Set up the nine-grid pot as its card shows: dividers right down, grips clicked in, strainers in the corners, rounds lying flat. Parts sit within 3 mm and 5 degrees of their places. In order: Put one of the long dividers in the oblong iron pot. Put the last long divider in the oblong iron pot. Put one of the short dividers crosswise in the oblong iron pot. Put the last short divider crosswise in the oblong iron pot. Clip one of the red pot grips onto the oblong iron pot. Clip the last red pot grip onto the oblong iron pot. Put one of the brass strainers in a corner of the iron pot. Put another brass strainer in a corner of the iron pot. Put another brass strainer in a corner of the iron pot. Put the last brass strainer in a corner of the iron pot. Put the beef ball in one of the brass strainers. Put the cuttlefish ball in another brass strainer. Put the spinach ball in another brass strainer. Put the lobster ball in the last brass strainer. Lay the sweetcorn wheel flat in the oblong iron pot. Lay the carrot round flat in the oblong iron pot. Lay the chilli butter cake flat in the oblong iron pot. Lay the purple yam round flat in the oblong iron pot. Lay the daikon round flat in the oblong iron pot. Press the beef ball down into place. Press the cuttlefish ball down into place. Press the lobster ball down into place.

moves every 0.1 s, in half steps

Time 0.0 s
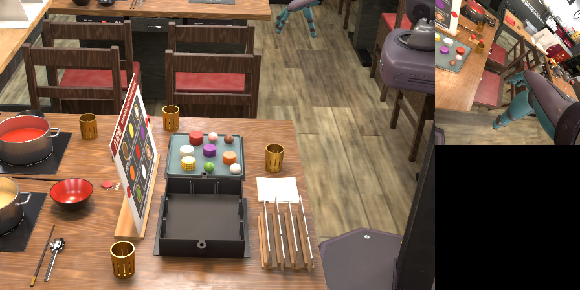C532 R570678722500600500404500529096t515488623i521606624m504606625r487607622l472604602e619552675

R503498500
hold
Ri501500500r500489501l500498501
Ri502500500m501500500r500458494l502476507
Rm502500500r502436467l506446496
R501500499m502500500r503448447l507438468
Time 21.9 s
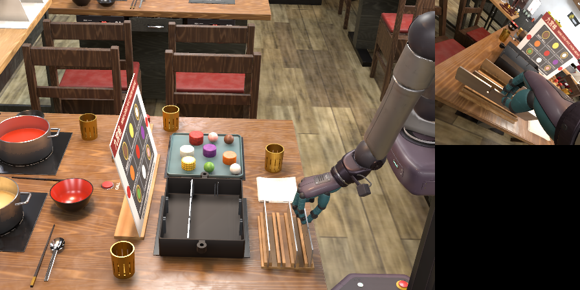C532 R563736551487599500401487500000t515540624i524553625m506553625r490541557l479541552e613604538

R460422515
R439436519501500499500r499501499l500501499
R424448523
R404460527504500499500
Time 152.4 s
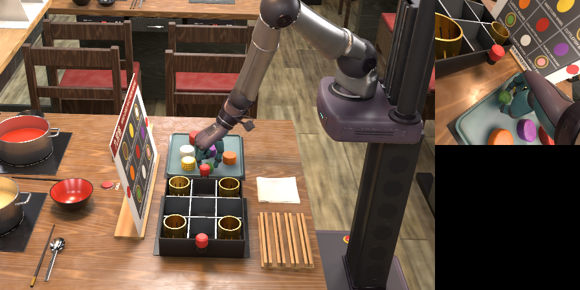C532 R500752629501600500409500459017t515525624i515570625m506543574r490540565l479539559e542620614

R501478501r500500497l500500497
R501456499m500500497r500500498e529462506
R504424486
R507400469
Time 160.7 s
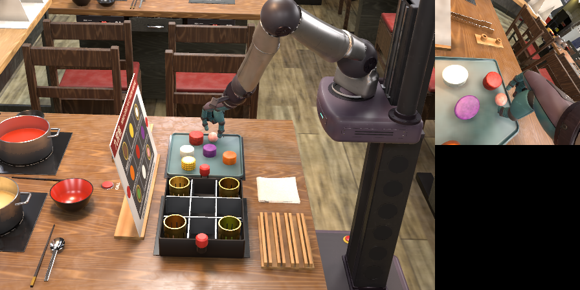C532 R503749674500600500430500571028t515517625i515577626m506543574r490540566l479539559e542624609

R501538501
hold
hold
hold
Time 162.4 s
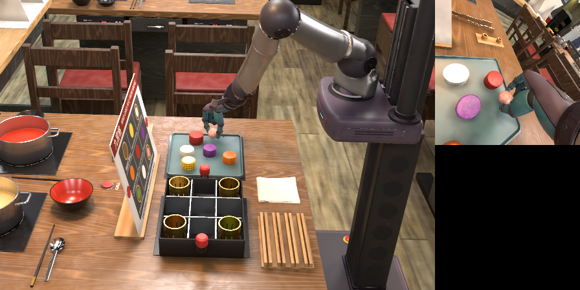C532 R503747673500600500430500571016t515525625i515569626m506543570r490540562l478540556e543623609

R509402435
R515414409
R516436383
R519458371500498500500
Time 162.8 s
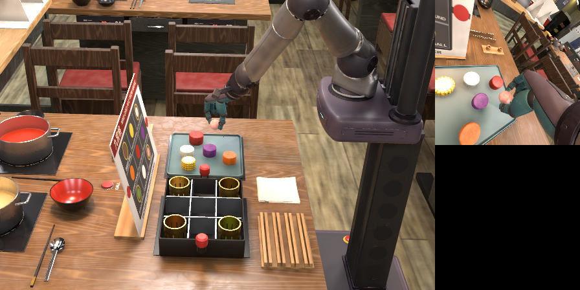C532 R504734663500600500430500571016t515525625i515569626m506544569r490541562l478539556e560610603

R517476364
R519488362
R519494359
R519498359e592516441
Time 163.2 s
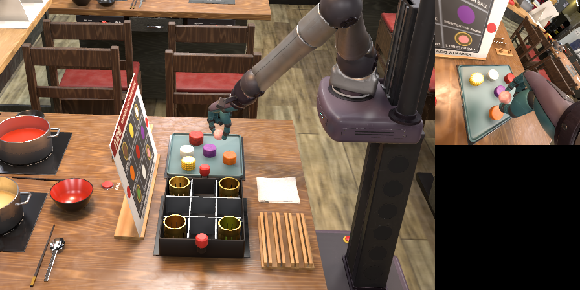C532 R507730638500600501429499571016t515525625i515569626m506544569r490541562l478539556e577611590

R519498359
R519498359
R519500359
R519500359
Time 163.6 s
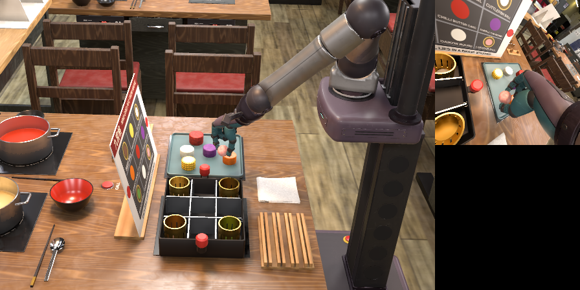C532 R510730618500600501429499571016t515525625i515569626m506544569r490541562l478539556e591614583

R519504365
R518504374
R514508399
R513510427
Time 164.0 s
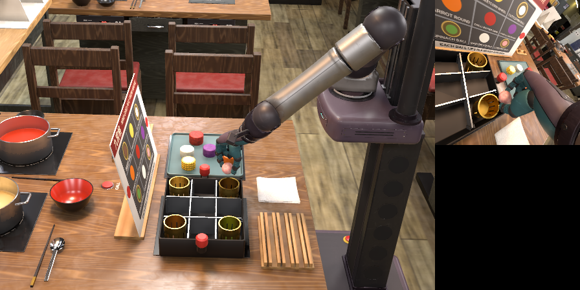C532 R513730594500600501429499571016t515525625i515569626m506544569r490541562l478539556e600618578

R507508459
hold
hold
hold
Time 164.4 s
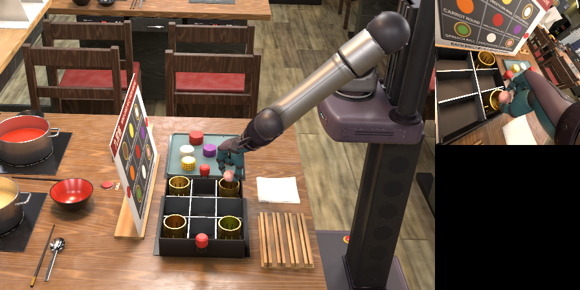C532 R514732589500600500429500571016t515525625i515569626m506544569r490541562l478539556e601620577

hold
R499506501
R499512501t501505499i500495499
R499518501m500500501
R499518501t501504499i500496499
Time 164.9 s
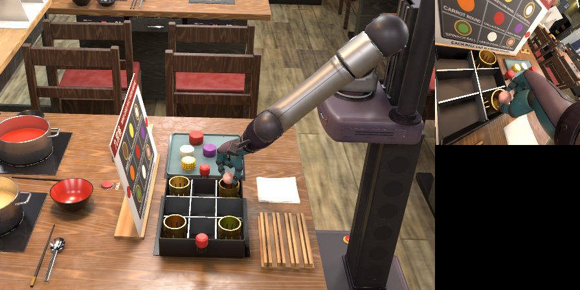C532 R514733589500600500429500571016t515525625i515569626m506544569r490541562l478539556e600621576

R500514500r500500501
Rm500500501l501500501
R501502501t500504499
Rm500500501
Rm500500501r500499501
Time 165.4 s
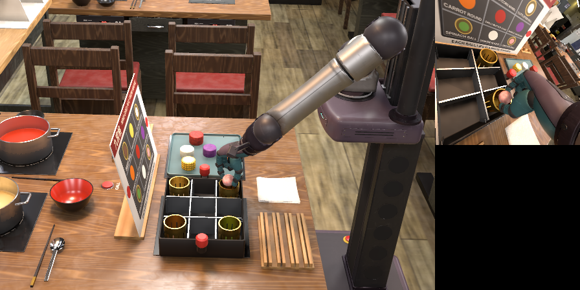C532 R513735589500600500429500571017t515525625i515570626m507544571r490541563l479539557e600623575

hold
Rt500502500i500498500
Rt500500501i500499500m500500499r500501499
Rt500498500i500502500
Rt500496500i500504500
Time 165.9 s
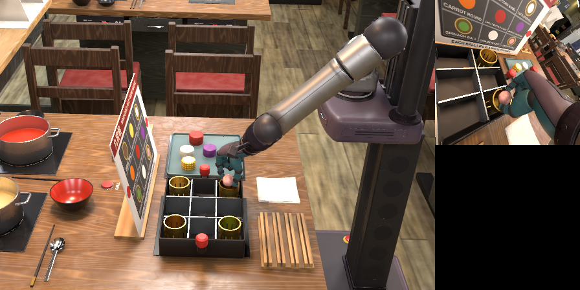C532 R513735589500600500429500571019t515523625i515571626m507544570r490541563l479539557e600623575

Rt500496499i500505500
Ri500503500m500500501
Ri500500499m500500502r500499502l500500501
Rt500500499m500500503r500500502l500500502
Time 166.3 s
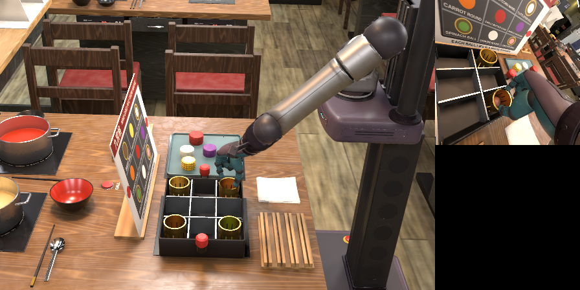C532 R513735589500600500429500571024t515520625i515574625m507544571r490541564l479539558e600623575

R500490506t500501500i500499500
R497472511m500500502r500500502
R483458532t500491500i500509500
R463454560
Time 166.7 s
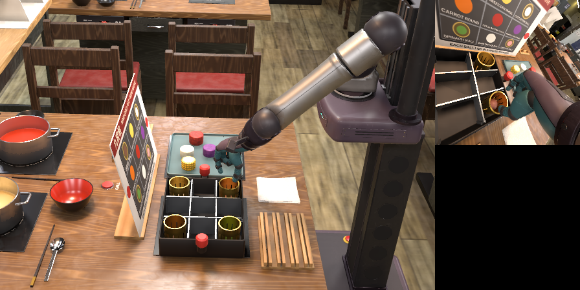C532 R513732590500600500429500571025t515519625i515575626m507544574r490541566l479539559e600620577

R444462590500502500500
R432474610
R425484620
R424494625
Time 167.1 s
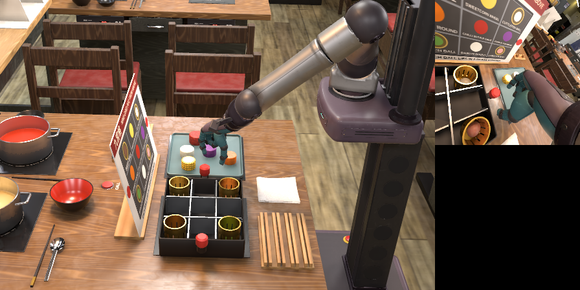C532 R501727608500600500430500571036t515511624i515583625m507544574r491541566l479539559e589616582

R424504625
R425518623
R431538612
R442560597
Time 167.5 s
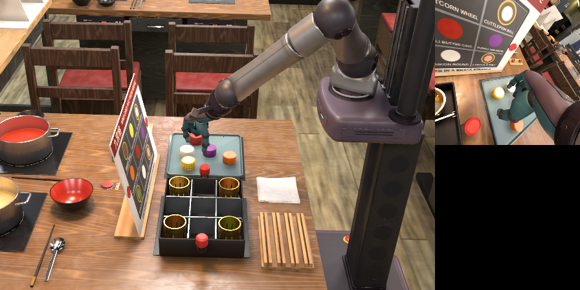C532 R488731626500600500430500571036t515511624i515583625m507544574r491541566l479539559e572616588

R459572571
R475568544
R490552522
hold
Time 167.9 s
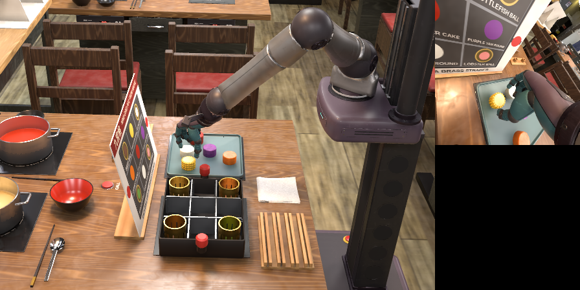C532 R484741633500600500430500571036t515511624i515583625m507544574r491541566l479539559e560624590

R501512504
hold
hold
hold
R503510503
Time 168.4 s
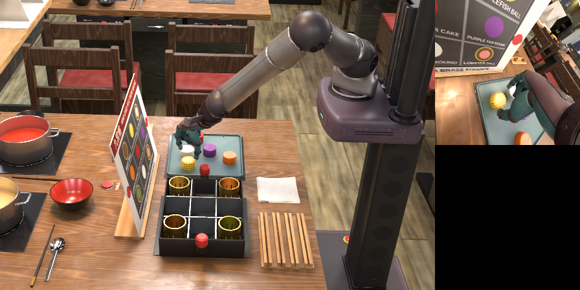C532 R484742634500600500430500571036t515511624i515583625m507544574r491541566l479539559e559625590

R503522503
R503532503
R503534503
R503530503
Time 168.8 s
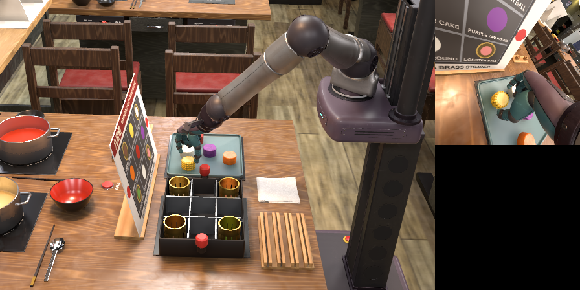C532 R484747634500600500430500571036t515511624i515583625m507544574r491541566l479539559e557629589

R501524501
R501516501
hold
hold
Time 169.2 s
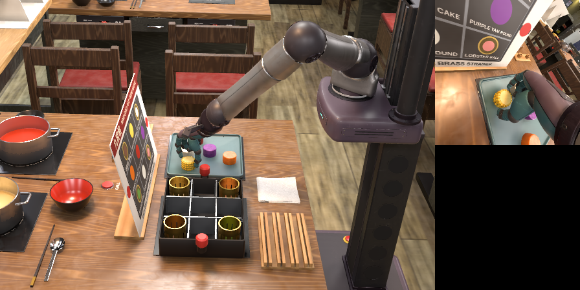C532 R484750634500600500430500571036t515511624i515583625m507544574r491541566l479539559e556632588

Rt500506500i500495500
hold
Ri500495500
Rt500504500i500495500
Rt500503500i500495500
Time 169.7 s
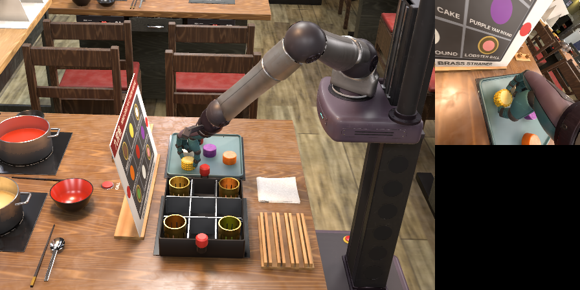C532 R484750634500600500430500571028t515517624i515577625m507544574r491541566l479539559e556632588

Rt500503500i500495500
Rt501500500i500499500
Rt501503500i501497500m500500499r500500498l500500499
R501496501t501504500i501496500m500500497r500500497l500500498
R501480501t500504500
R501460499m500500497r499500497l500500498
